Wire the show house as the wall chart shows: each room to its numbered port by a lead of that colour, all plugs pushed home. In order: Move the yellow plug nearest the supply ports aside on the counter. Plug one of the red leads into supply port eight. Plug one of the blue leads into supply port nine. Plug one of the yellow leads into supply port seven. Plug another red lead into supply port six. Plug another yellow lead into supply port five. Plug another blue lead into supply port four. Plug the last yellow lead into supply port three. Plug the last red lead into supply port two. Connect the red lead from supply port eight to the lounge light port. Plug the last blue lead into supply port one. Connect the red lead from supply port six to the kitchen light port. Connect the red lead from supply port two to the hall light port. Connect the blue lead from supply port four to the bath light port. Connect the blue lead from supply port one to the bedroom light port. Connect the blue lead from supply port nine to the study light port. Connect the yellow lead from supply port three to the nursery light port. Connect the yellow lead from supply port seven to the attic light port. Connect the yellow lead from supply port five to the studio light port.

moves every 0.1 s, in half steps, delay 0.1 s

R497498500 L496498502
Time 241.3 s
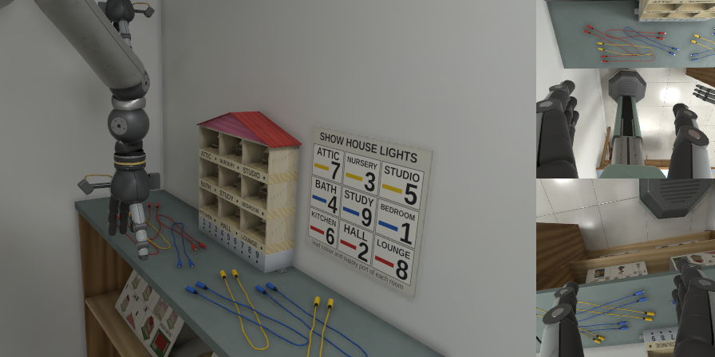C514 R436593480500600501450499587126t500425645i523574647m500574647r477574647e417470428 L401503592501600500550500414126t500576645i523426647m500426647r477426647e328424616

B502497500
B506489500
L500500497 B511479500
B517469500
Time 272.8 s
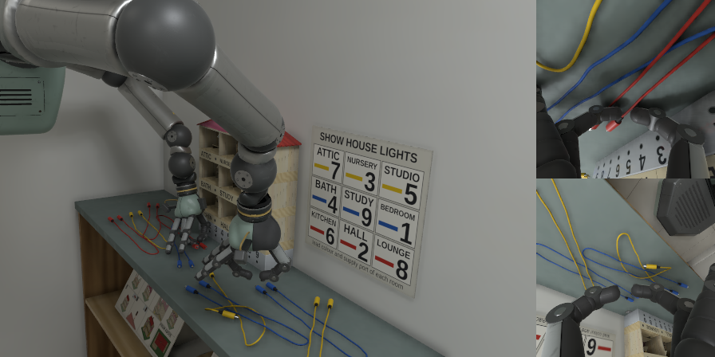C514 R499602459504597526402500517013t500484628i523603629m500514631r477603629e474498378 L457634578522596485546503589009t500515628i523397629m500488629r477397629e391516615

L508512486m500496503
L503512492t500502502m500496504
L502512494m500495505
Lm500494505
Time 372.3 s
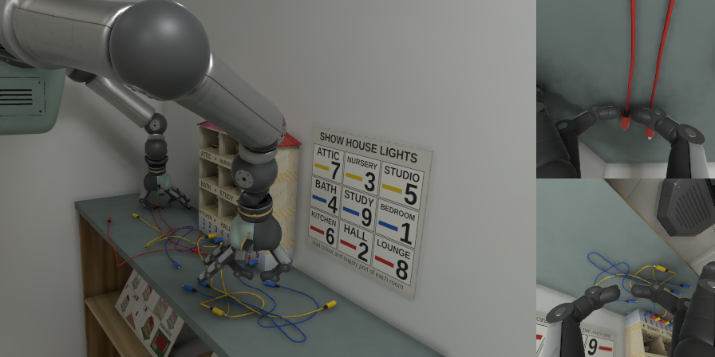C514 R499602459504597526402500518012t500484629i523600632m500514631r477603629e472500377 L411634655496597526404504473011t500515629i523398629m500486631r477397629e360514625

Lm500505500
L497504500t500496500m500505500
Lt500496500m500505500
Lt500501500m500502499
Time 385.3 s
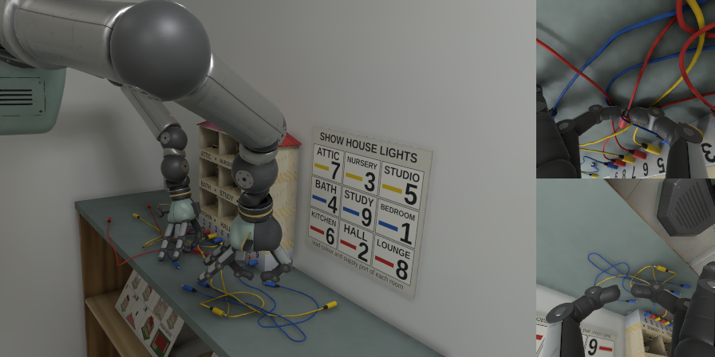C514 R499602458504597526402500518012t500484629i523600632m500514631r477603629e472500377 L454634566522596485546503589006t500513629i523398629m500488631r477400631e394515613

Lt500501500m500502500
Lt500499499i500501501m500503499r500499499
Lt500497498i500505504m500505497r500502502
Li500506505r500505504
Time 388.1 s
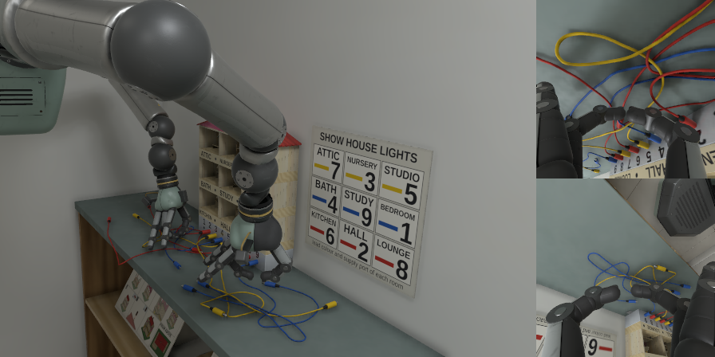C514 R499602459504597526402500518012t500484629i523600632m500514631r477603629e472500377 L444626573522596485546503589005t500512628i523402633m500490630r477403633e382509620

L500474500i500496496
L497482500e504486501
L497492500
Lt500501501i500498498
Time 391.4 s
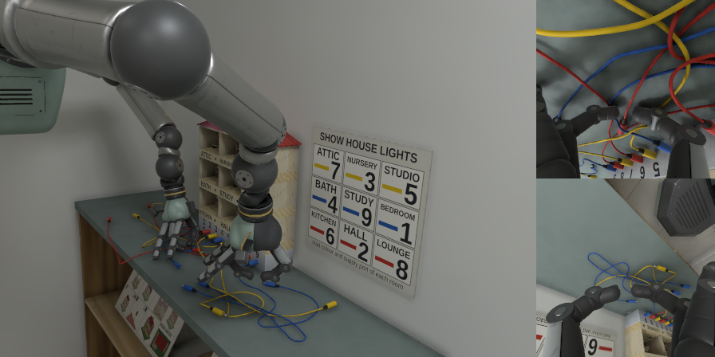C514 R499602459504597526402500518012t500484629i523600632m500514631r477603629e472500377 L451634568522596486544503590014t500517629i523397629m500485630r477398630e392515615

L506504495m500499501
hold
hold
hold
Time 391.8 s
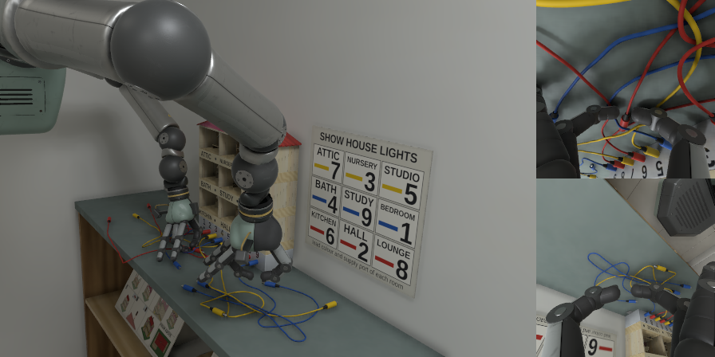C514 R499602459504597526402500518012t500484629i523600632m500514631r477603629e472500377 L452634567522596486544503590013t500516628i523397629m500485630r477398630e393516614

Lt500501501
hold
Lt500502501
hold
hold
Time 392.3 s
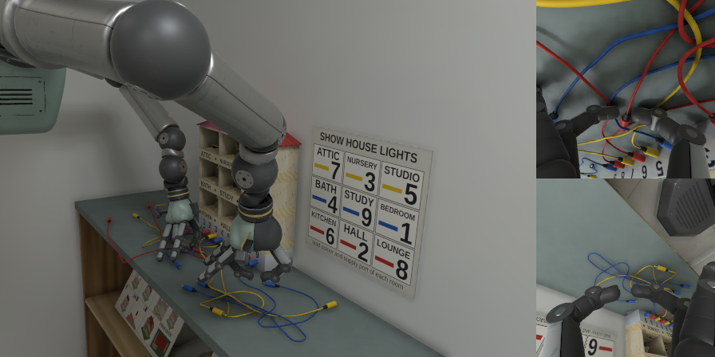C514 R499602459504597526402500518012t500484629i523600632m500514631r477603629e473500377 L452634567522596486544503590014t500517628i523397629m500485630r477398630e393516614

L501500498m500498501
L504500498t500502502
L506500499
L506498499
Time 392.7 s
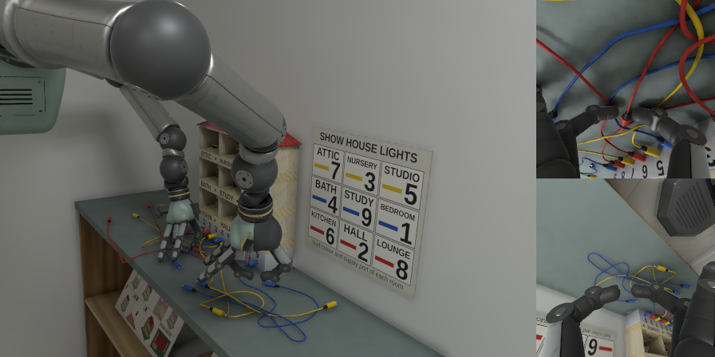C514 R499602459504597526402500518012t500484629i523600632m500514631r477603629e473500377 L453634566522596486544503590015t500517628i523397629m500484631r477398630e393516614

L503502500m500499501
L500504500
Lm500500501
Lt500500501m500502500
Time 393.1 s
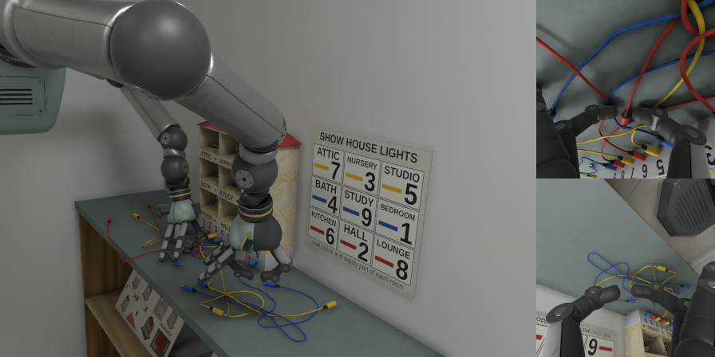C514 R499602459504597526402500518012t500484629i523600632m500514631r477603629e473500377 L454634566522596486544503590016t500517629i523397629m500484631r477398630e394516613

Lt500496501m500505500
Lm500506499
Lm500506500
L497504500t500497501m500505500
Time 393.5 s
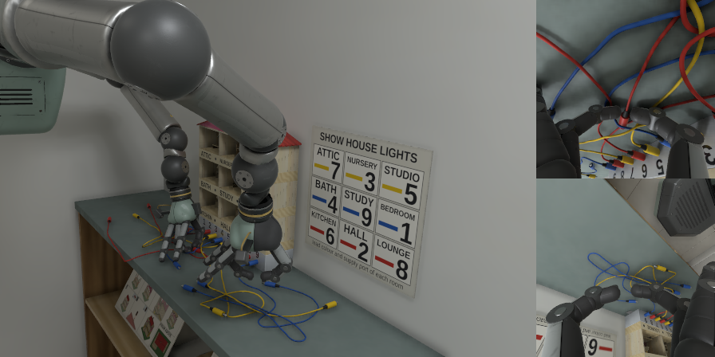C514 R499602459504597526402500518012t500484629i523600632m500514631r477603629e473500377 L454634566522596486544503590007t500514629i523397629m500489631r477398630e394516613

Lt500497500m500505500
Lm500505500
Lt500501500m500501499
Lt500499499i500502502m500504498r500501501
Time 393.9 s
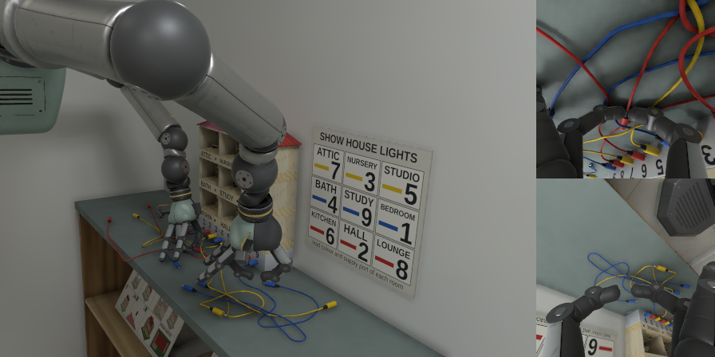C514 R499602459504597526402500518012t500484629i523600632m500514631r477603629e472500377 L454634566522596486544503590002t500512628i523397629m500492631r477398630e394516613

Lt500497499i500506505m500506497r500504504
L496500499r500506505
L496492499i500506505r500507506
L495484504i500506505r500506505
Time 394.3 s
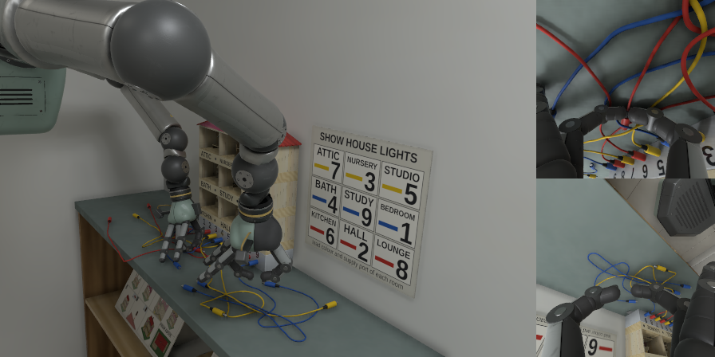C514 R499602459504597526402500518012t500484629i523600632m500514631r477603629e472500377 L454634566522596485544504590001t500512628i523401632m500494630r477402633e394516613

L490482507i500506505r500506505
L479484512t500498499i500506505m500504498
L467490518i500503502m500503498r500501500e476486517
L459494523i500499499r500499499e473486518
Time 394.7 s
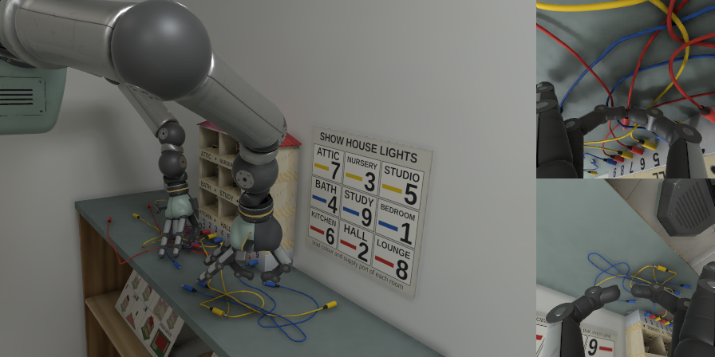C514 R499602459504597526402500518012t500484629i523600632m500514631r477603629e472500377 L450631568522596486544503590001t500512629i523408638m500493631r477408638e390513616

L466494520
L474492516i500495496r500502501
L484494508
L493496503
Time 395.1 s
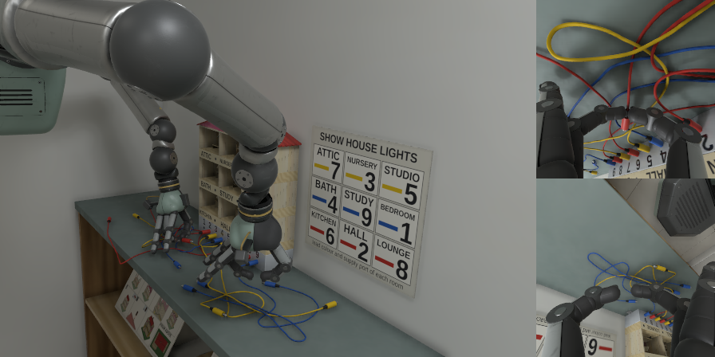C514 R499602459504597526402500518012t500484629i523600632m500514631r477603629e472500377 L444630572522596486544503590001t500512629i523409638m500493630r477409638e384511619

hold
hold
hold
L497492500
L498482499
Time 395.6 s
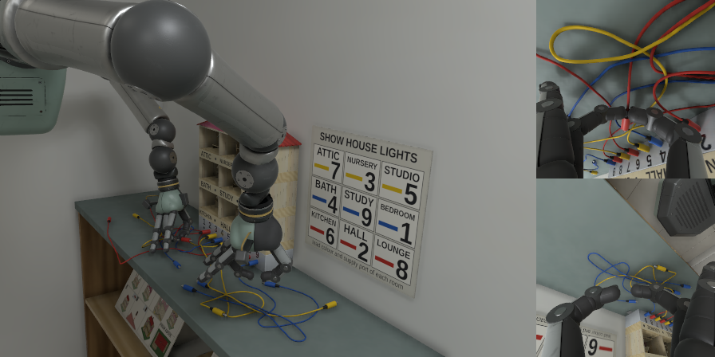C514 R499602459504597526402500518012t500484629i523600632m500514631r477603629e472500377 L444630572522596486544503590001t500512629i523409638m500493630r477409638e384511619

L503468495500496500500
L513458485499490502500
L528462468499478504500
L542472451499468504500
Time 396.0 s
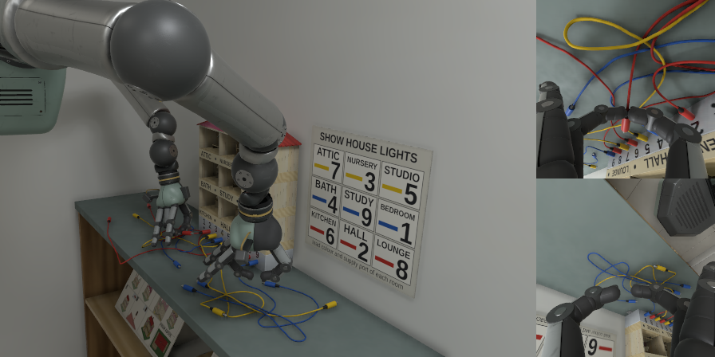C514 R499602459504597526402500518012t500484629i523600632m500514631r477603629e472500377 L447622569522597486539504592001t500512629i523409638m500494630r477409638e387508619

L558484436499460504500e578512455
L569494424498452506500e594516439
L571498420497450508500
L571498418497448508500
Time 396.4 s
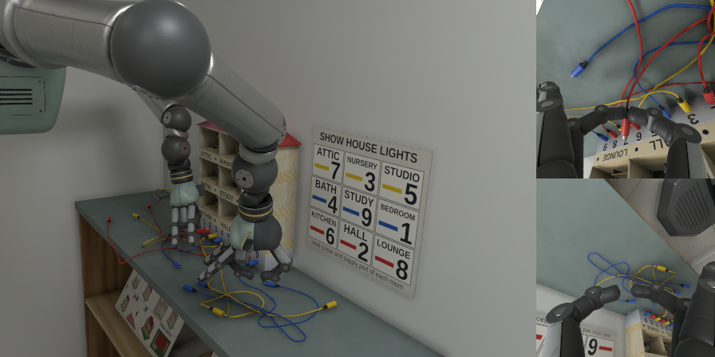C514 R499602459504597526402500518012t500484629i523600632m500514631r477603629e472500377 L460620555522597492507506600000t500512628i523409638m500494630r477409638e405512607

L571498420497448505500
L570498422497448505500m500504498r500501500
L571498428495450504500i500496497r500501501
L568500435495454504500r500501501e554518411
